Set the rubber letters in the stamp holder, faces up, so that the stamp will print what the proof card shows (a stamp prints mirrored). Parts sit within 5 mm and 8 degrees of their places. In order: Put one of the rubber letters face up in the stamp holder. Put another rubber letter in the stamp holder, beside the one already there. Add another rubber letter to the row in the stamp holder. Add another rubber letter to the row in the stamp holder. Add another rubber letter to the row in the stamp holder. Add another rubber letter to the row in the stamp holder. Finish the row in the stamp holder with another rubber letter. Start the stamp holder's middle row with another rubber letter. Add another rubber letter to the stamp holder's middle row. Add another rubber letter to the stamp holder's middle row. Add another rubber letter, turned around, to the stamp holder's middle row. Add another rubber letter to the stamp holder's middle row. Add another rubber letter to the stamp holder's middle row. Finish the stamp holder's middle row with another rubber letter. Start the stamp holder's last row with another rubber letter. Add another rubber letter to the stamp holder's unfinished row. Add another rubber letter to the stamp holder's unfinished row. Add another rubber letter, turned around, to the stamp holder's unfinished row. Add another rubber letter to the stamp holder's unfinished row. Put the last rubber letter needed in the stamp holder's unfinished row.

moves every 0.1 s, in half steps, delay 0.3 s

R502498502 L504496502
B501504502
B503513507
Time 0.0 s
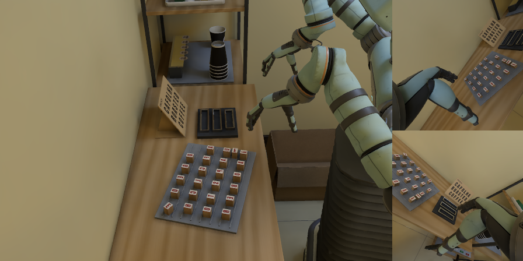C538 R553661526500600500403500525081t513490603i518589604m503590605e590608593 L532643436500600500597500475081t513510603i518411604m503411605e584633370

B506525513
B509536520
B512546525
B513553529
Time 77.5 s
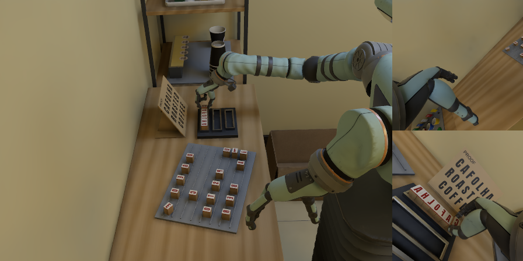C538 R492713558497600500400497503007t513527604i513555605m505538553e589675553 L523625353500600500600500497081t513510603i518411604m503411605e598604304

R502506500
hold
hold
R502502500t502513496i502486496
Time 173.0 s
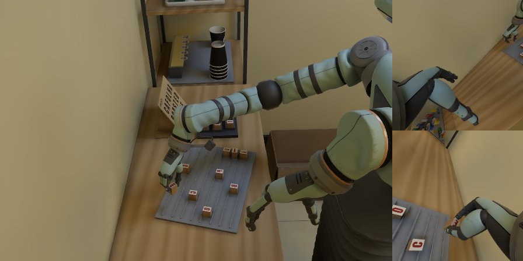C538 R470701452499600500429499430008t515523604i513551605m505536556e544669512 L523626353500600500600500497081t513510603i518411604m503411605e598604304

R553500604500526498500t502528488m500501499e562514581
R553498604500528498500e566510577
R553498602500528498500
R551500603500526500500
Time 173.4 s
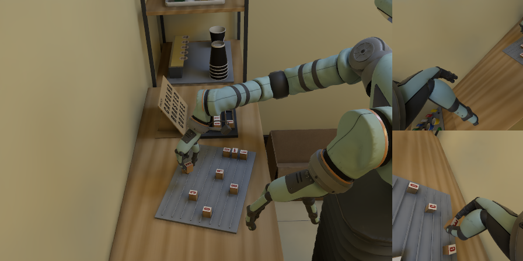C538 R481702474500600500416499445008t515524604i513552605m505537554e557672532 L523626353500600500600500497081t513510603i518411604m503411605e598605304

R551498605500526500500
R553498604502526498500
R553498602502526498500
R551498603500528498500t501528488m500500499e578476547
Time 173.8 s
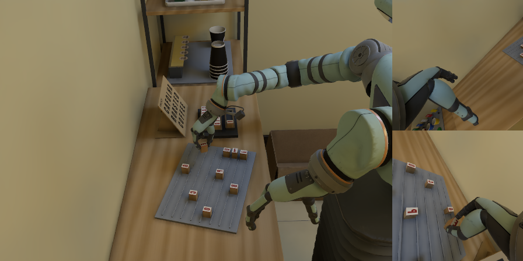C538 R492702497499600499407499464009t515524604i513552605m505537553e574671548 L523626353500600500600500497081t513510603i518411604m503411605e598605304

R551498603500528498500
R550500601500526500500
R547500593502524500500
R542498584502522500500
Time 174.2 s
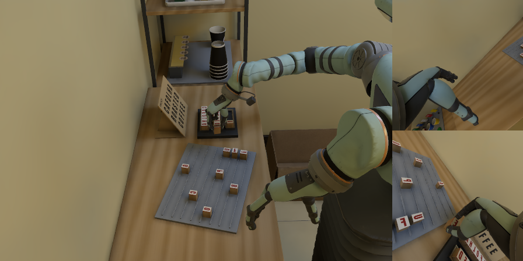C538 R505702522500600499401500487009t515524604i513552605m505537553e592665559 L523626353500600500600500497081t513510603i518411604m503411605e598604304

R531500561500516500500
R521504538500510498500
R510510519e512508499
R505514505502502500500
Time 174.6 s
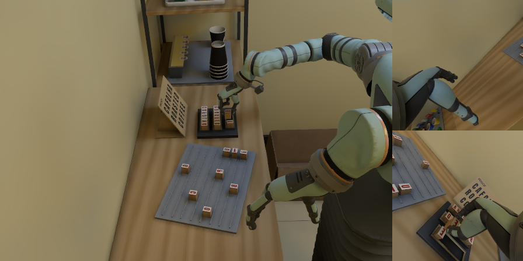C538 R513702537499600499400499500009t514524604i513552605m505537552e606658564 L523625353500600500600500497081t513510603i518411604m503411605e598604304

R502510500
R502504500
R502500500
hold
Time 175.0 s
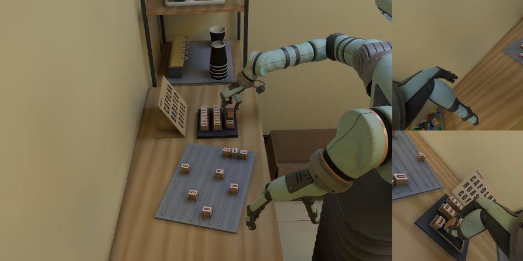C538 R514705539500600500400500502009t514524604i513552605m505537552e607660563 L523626353500600500600500497081t513510603i518411604m503411605e598604304

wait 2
Rt501528488i505473487
R502496498
R502496496
hold
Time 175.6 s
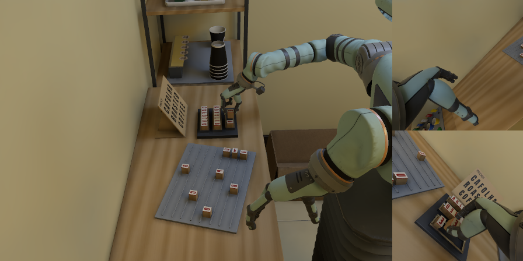C538 R514705539500600500400500502008t514524604i513552605m505537552e607660563 L523626353500600500600500497081t513510603i518411604m503411605e598604304

hold
hold
R500498502500496500500
R498498502500494502500
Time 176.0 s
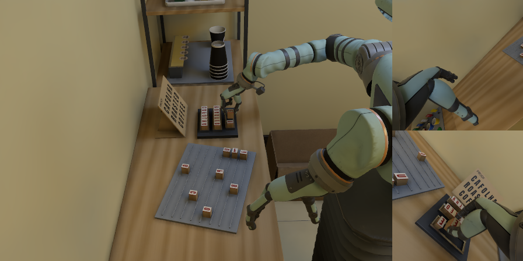C538 R514705539500600500400500502008t513524604i513552605m505537552e607660563 L523626353500600500600500497081t513510603i518411604m503411605e598604304

R498500502498496502500
R500504502
R502510500500498500500
R502516498
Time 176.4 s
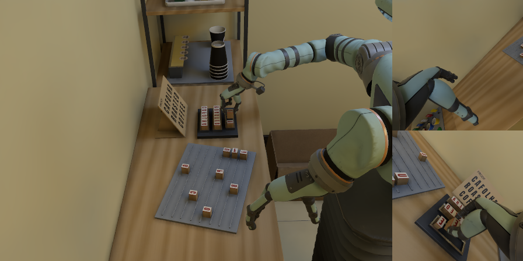C538 R514705539500600500400500500008t513524604i513552605m505537552e607660563 L523626353500600500600500497081t513510603i518411604m503411605e598604304

R502518496
R501518494
R502518496
R502516498
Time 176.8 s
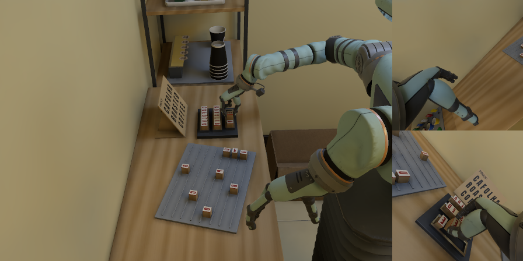C538 R513709539500600499400500498008t513524604i513552605m505537552e607663562 L523626353500600500600500497081t513510603i518411604m503411605e598604304

R502516500
R502516500
R502510500
R502508500
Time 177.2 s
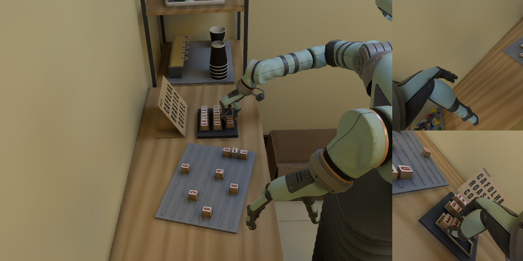C538 R514713539499600499400499498008t513524604i513552605m505537552e607665561 L524625353500600500600500497081t513510603i518411604m503411605e598604304

hold
hold
hold
R502504500t502521492i504479491
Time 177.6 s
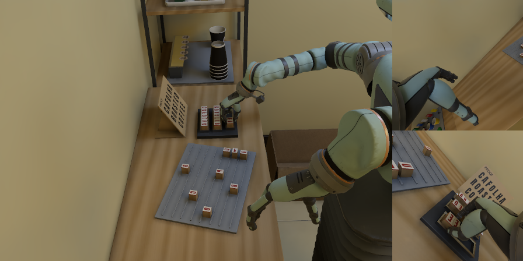C538 R514714538499600499400499498008t512524604i513552605m505537552e607666561 L524626353500600500600500497081t513510603i518411604m503411605e598604304

R502502500t500507498i501493498
R502500500t500499500i500501500
R502498500t500499500i500501500
Rt500499500i500502500
Rt500499500i500502500
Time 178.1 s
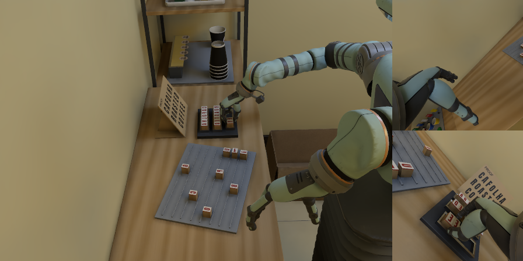C538 R513714538500600499400500498011t512522604i513553605m505537552e607666561 L523626353500600500600500497081t513510603i518411604m503411605e598604304

R502492500t500495500i500506500m500500502
R502484500502500500500i500506500m500500505
R502470500t501497500m500500506
R502458496500498500500t501500500m500500505
R503458488500488500500m500500505
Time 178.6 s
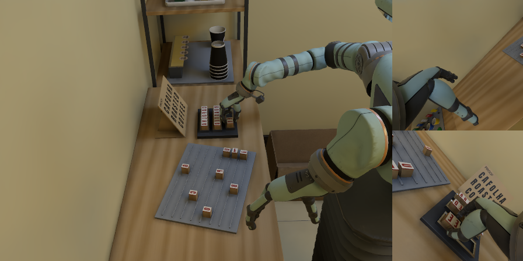C538 R513713539500600499400500498016t512519604i513558605m505537553e607665562 L523625353500600500600500497081t513510603i518411604m503411605e598604304

R503464475500476500500t500501500m500499504
R505476455500460500500
R505490437500442500500e479504496
R505496425500430500500e469516492
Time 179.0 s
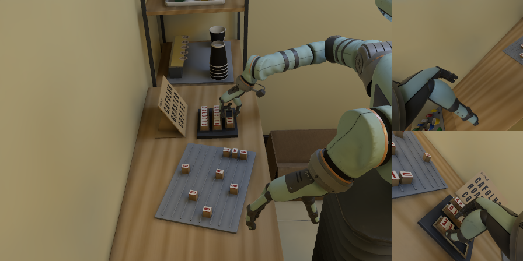C538 R514706537500600500400500492019t513518604i513561605m505537560e606659564 L523625353500600500600500497081t513510603i518411604m503411605e598604304

R508496414498424500500e458518489
R507498410498420500500e447522482
R506498413500420500500e439524475
R508498418500426500500e436524471
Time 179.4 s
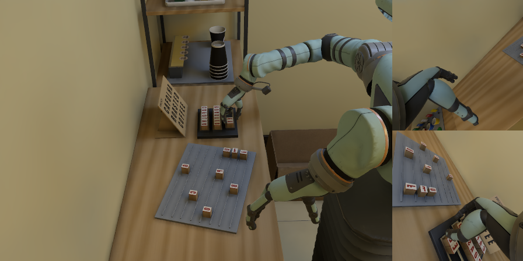C538 R514704522500600501414500448018t513518604i513561605m505536562e600661562 L523626353500600500600500497081t513510603i518411604m503411605e598604304

R508498429498436500500
R506502447498452500500
R504508467500470500500
R504516483500484498500
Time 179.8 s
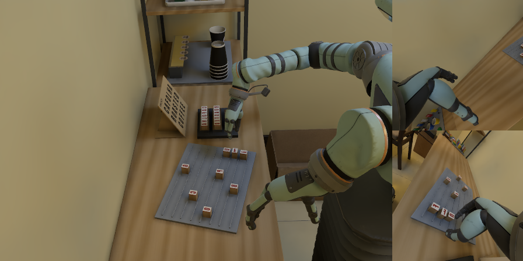C538 R515704504500600500456500410018t513518604i513561605m505536562e587665557 L523626353500600500600500497081t513510603i518411604m503411605e598604304

R503520496
R502514500
R502506502
hold
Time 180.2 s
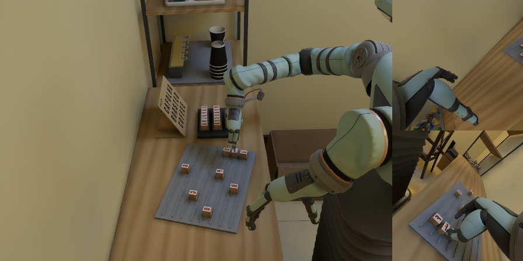C538 R516707497500600500476500403018t513518604i513561605m505536562e583668554 L523626353500600500600500497081t513510603i518411604m503411605e598604304

R500498500
hold
hold
R502504502
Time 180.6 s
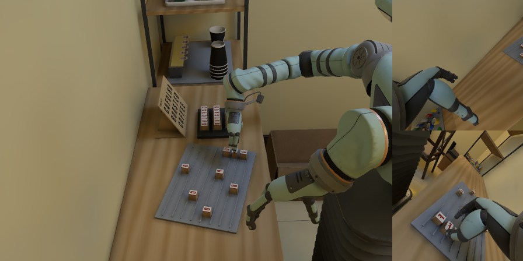C538 R516709497500600500476500403018t513518604i513561605m505536562e583669554 L523626353500600500600500497081t513510603i518411604m503411605e598604304

R502512502500500502500
R502516500
R502518500
R502516500
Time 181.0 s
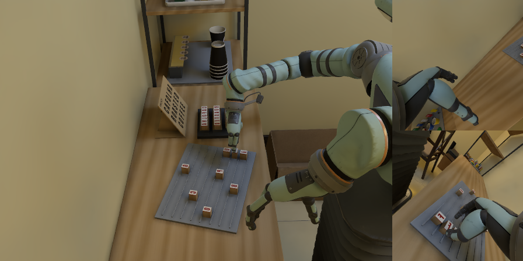C538 R516711497500600500476500403018t513518604i513561605m505536562e583670553 L523626353500600500600500497081t513510603i518411604m503411605e598604304

R502510500
R502504500
hold
hold
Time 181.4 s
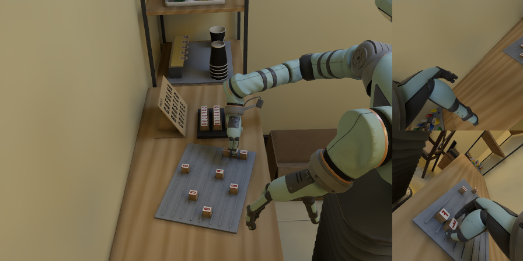C538 R516714497500600500476500403018t513518604i513561605m505536562e584672552 L523626353500600500600500497081t513510603i518411604m503411605e598604304

hold
Rt500504500i500494500
R502498500
Ri500494500
R502498502t500503501i500494500
R502498502t500503500i501494500
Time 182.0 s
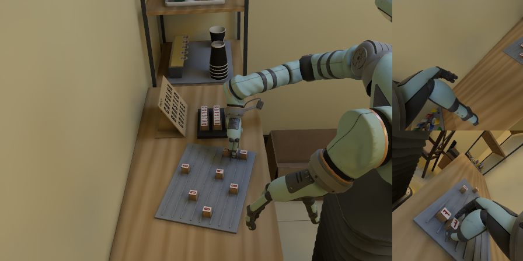C538 R516715497500600500476500403014t513521604i513557606m505536562e584672552 L523626353500600500600500497081t513510603i518411604m503411605e598604304

Rt499500500i500498499
R502492500t501511497i502489496m500500499
R502486500t502522492i504479491m500500497
R502470500t503530488i505473487
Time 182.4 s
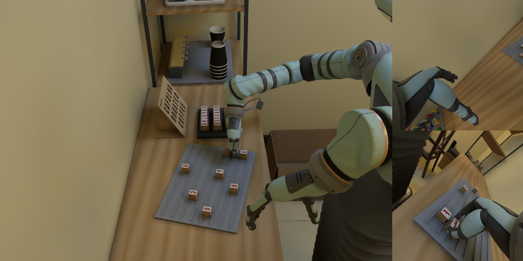C538 R516715497500600500476500403011t513522605i513553606m505536562e584672552 L523626353500600500600500497081t513510603i518411604m503411605e598604304

R502454502m500500497
R502448504500502500500t507526489i497474486m500500497
R501452510500508500500t510526489
R499468526500522500500t510527489i504474487m500500497
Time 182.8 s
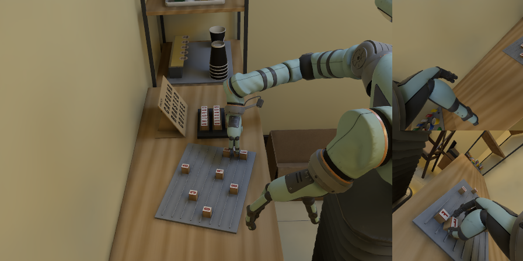C538 R516710497500600500476500403007t509525603i518551605m505536559e583669554 L523626353500600500600500497081t513510603i518411604m503411605e598604304

R499484544498538500500e535488520
R500492564498552500500e551488524
R499496579500564500500t503528488m500500498e559480525
R498498585500570500500
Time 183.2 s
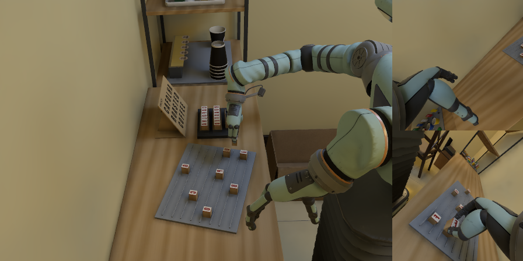C538 R515702502500600500464500407008t514523604i513551605m506536556e587664558 L523626353500600500600500497081t513510603i518411604m503411605e598604304

R498498587500572500500
R498498585500574500500t500528488m500501499
R498498585502572500500e540480511
R497498579502568500500e529490507
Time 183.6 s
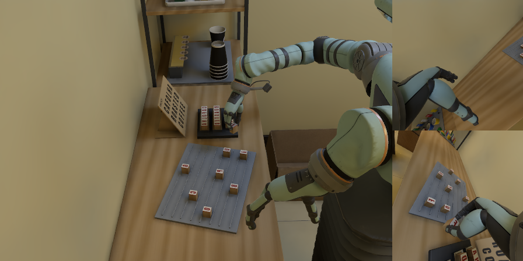C538 R515702519500600499424499435008t517524604i513551605m506536554e600658563 L523625353500600500600500497081t513510603i518411604m503411605e598604304

R498500571500560500500
R500502552500544500500
R500504532502528500500
R502510516502514500500
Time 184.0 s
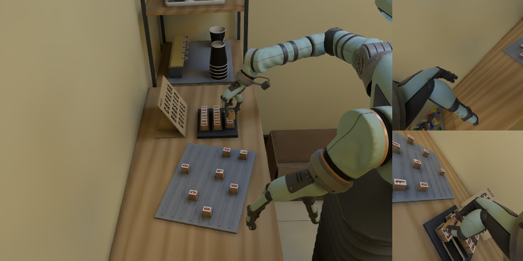C538 R514702539500600499401500488008t516524604i513551605m506537553e607654565 L523626353500600500600500497081t513510603i518411604m503411605e598604304

R502514504
R502510500
R502504500t500527488m500501499
R502500500
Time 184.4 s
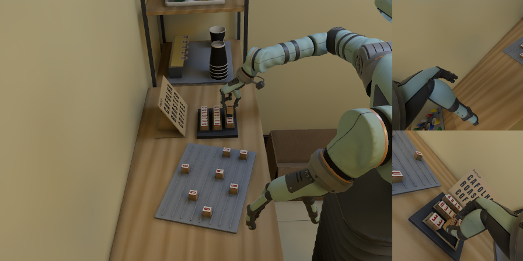C538 R514704544500600499400500502008t516524604i513551605m506537553e608656565 L523625353500600500600500497081t513510603i518411604m503411605e598604304

hold
hold
R500498500506494499500
R498498500510486501500
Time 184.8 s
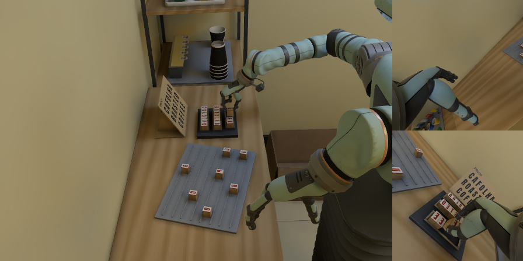C538 R514705544500600500400500502009t515524604i513551605m506538552e608656565 L523625353500600500600500497081t513510603i518411604m503411605e598604304

R498500500508486501500
R500502500506492499500
R500508500
R502514498t500527488
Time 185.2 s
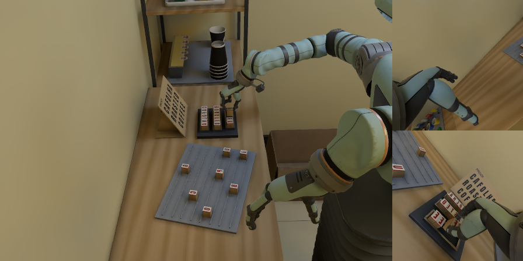C538 R514706544500600504400500495009t515524604i513551605m506538552e607656565 L523626353500600500600500497081t513510603i518411604m503411605e598604304

R502516496
R501516494
R503516496
R502516498
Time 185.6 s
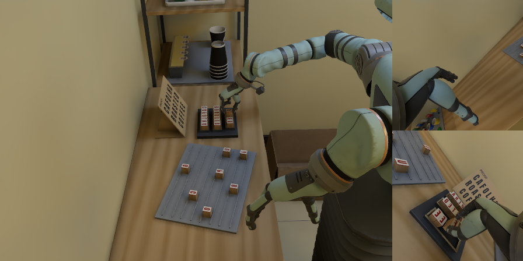C538 R513709544500600506400501493009t514523604i513551605m506538552e607658564 L523626353500600500600500497081t513510603i518411604m503411605e598604304

R502516500
R502518502
R500518502
hold
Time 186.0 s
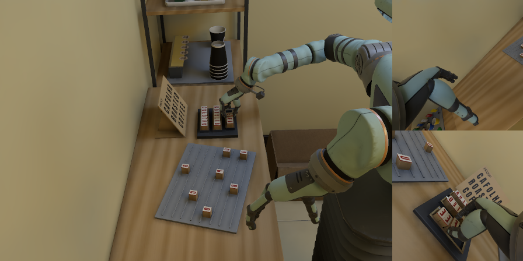C538 R513712543500600506400500493009t513523604i513551605m506538552e607661563 L524625353500600500600500497081t513510603i518411604m503411605e598604304

R502508502
hold
hold
R502504502t501515496i503486495
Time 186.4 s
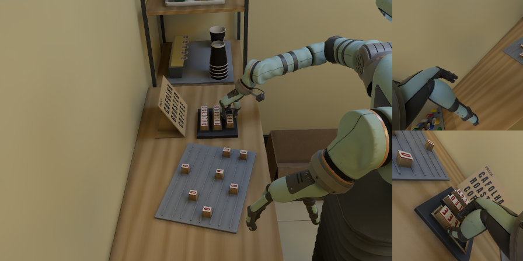C538 R513714543500600506400500493009t513523604i513551605m506538552e607662563 L524626353500600500600500497081t513510603i518411604m503411605e598604304

R502500500t501500500i500499500
R502500500t500499500i500501500
R502498500t500499500i500501500
Rt500499500i500502500
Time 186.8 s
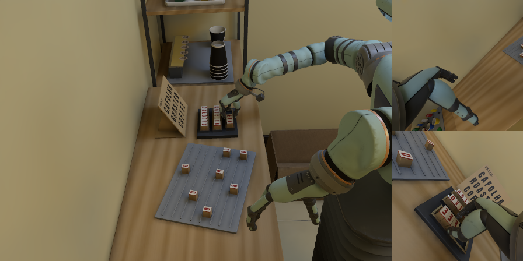C538 R513714543500600506400500493011t513522604i514552605m506538552e607661563 L523626353500600500600500497081t513510603i518411604m503411605e598604304

Rt500498500i500502500
R502492502494498501500t500496500i500506500m500499504
R502484502488498499500m500499505
R502470500490500499500t500499500m500500505
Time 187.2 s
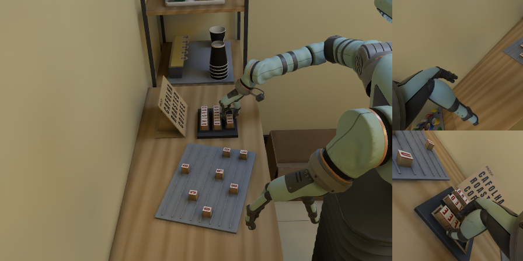C538 R513714543500600506400501493014t513520604i513554605m506538552e607661563 L523625353500600500600500497081t513510603i518411604m503411605e598604304

R502460498496498500500i500502500m500500505
R503460494500488502500m500500505
R504466485500476500500m500499504e497482504
R507478473500456500500e492494501
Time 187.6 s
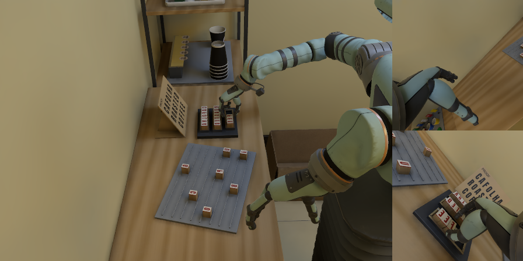C538 R514707543500600500400500490019t513518604i513560605m506537559e607657565 L523625353500600500600500497081t513510603i518411604m503411605e598604304

R508490463500436500500e486504498
R511496454500424500500e475514493
R510498450500416500500e462524488
R512498448500412500500
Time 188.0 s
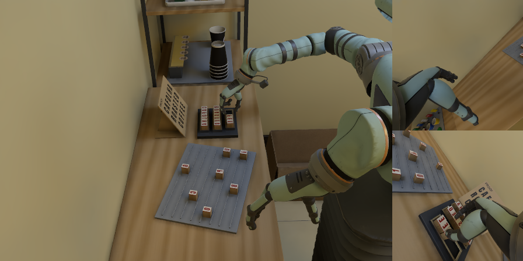C538 R515704536500600500412500453018t513518604i513560605m506536562e606655565 L523625353500600500600500497081t513510603i518411604m503411605e598604304

R512496446500412500500
R512496446500412500500
R512498446500412500500
R512496448500414500500
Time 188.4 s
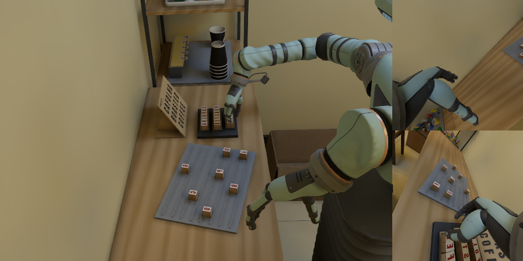C538 R517704526500600500452500412018t513518604i513560605m506536562e596659562 L523625353500600500600500497081t513510603i518411604m503411605e598604304

R512496448500414500500
R514498448500414500500
R514498448502414500500
R512496448502414500500
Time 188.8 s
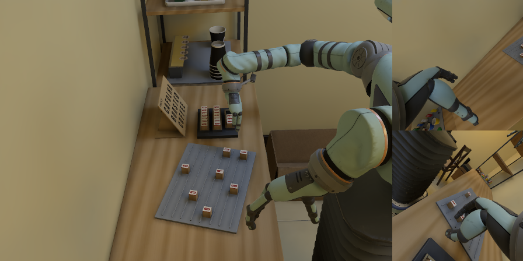C538 R519704513499600500526500404018t513518604i513560605m506536562e581662557 L523625353500600500600500497081t513510603i518411604m503411605e598604304

R512496448500414498500
R512498452500420498500
R509498459500430500500
R508502469500450502500e462486470
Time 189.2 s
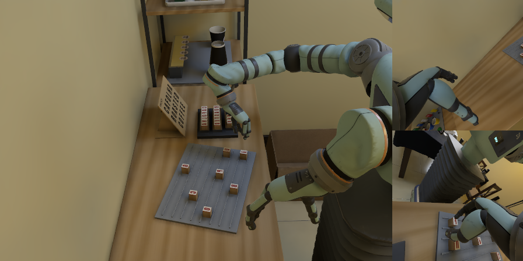C538 R521704503500600500575500434018t513518604i513560605m506536562e566660548 L523626353500600500600500497081t513510603i518411604m503411605e598604304

R506510481500468500500e476488481
R505516493500484500500e486498488
R504518500e495506495
R502514502
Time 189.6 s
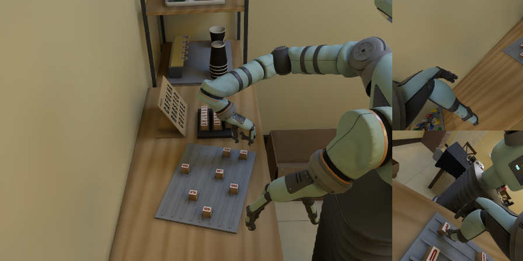C538 R522706495500600500596500472018t513518604i513560605m506536562e557658542 L523626353500600500600500497081t513510603i518411604m503411605e598604304

R502508502
hold
R502498500
hold
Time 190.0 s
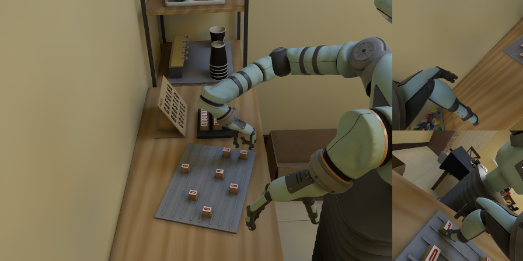C538 R522709495500600500596500472018t513518604i513560605m506536562e557659541 L523626353500600500600500497081t513510603i518411604m503411605e598605304

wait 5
R502498502
hold
hold
hold
R502504500500498500500
R502510500
R502516500
R502520502
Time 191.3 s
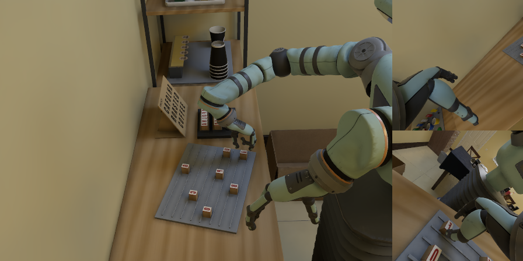C538 R522709495500600500596500472018t513518604i513560605m506536562e557659541 L523626353500600500600500497081t513510603i518411604m503411605e598605304

R502516502
R502510500
hold
hold
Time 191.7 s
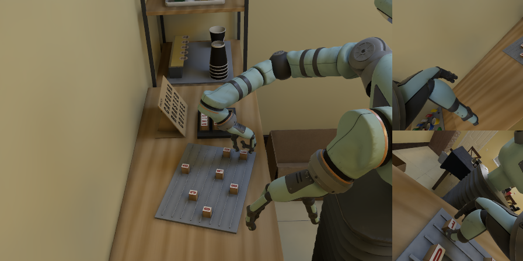C538 R522714495500600500596500473018t513518604i513560605m506536562e557662540 L523626353500600500600500497081t513510603i518411604m503411605e598605304

hold
R502498502t500504500i500496500
R502500502
Ri500496500
R500498500t500503500i500496500
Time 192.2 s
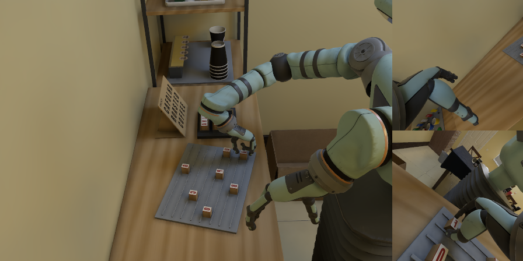C538 R522715495500600500596500473016t513519604i513558605m506536562e558663540 L523626353500600500600500497081t513510603i518411604m503411605e598605304

Ri500496500
Rt500503500i500496500
R502492502i500496499
R502484502t501514496i502485495m500500498
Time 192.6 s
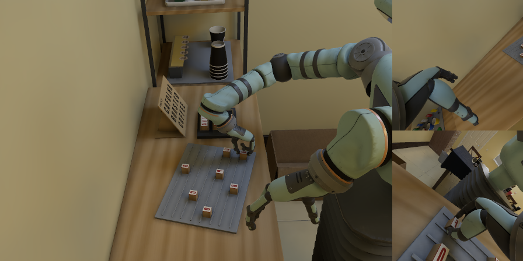C538 R522715495500600500596500473011t513522604i513555605m506536562e558663539 L523626353500600500600500497081t513510603i518411604m503411605e598605304

R502470500t502524491i504476489m500500497
R502454500t503527489i505474488
R502448504500504500500t503528488i505474487m500500497
R503452508500510500500t503527489
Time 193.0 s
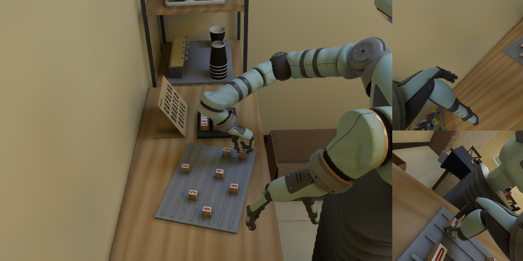C538 R522712495500600500596500473009t513524604i513552605m506537560e557661540 L523626353500600500600500497081t513510603i518411604m503411605e598605304

R500468516500524500500m500500497
R497484529500542500500
R495492541500562498500
R494496549500576498500t502527489m500500498
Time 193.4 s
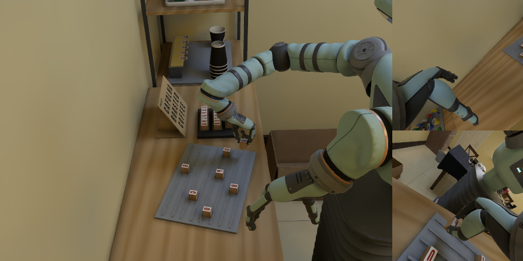C538 R522702497499600500593501464008t513524604i513552605m506537557e558654544 L523626353500600500600500497081t513510603i518411604m503411605e598605304

R492498553500582500500
R493498555500584502500e568502542
R493498555500584502500m500501498
R494498553498584500500
